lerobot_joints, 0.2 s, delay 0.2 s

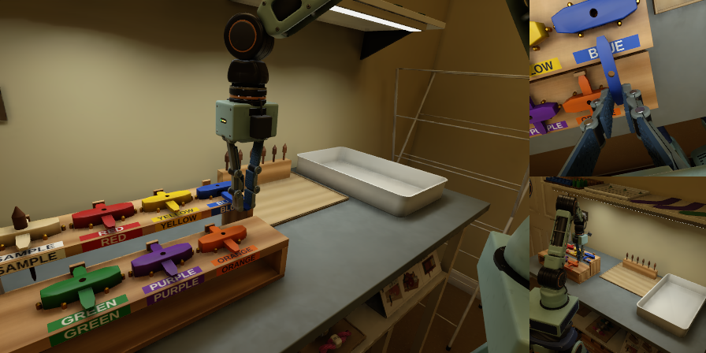R joints 2 26 14 100 -7 56 34, 509 74 166, -2 0 -100, -35 -94 0, 15. Torso joints 386. Base. Camera 224 499 409, 46 -81 -36, -85 -52 7
{"j1.pos": 2.3, "j2.pos": 26.0, "j3.pos": 13.8, "j4.pos": 100.1, "j5.pos": -6.7, "j6.pos": 55.8, "j7.pos": 34.2, "grip.pos": 11, "t1.pos": 386.2, "forward.pos": 0.0, "left.pos": 0.0, "turn_left.pos": 0.0}

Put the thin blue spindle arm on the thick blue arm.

{"j1.pos": 2.5, "j2.pos": 27.3, "j3.pos": 13.3, "j4.pos": 98.7, "j5.pos": -7.3, "j6.pos": 54.6, "j7.pos": 33.7, "grip.pos": 0, "t1.pos": 386.2, "forward.pos": 0.0, "left.pos": 0.0, "turn_left.pos": 0.0}
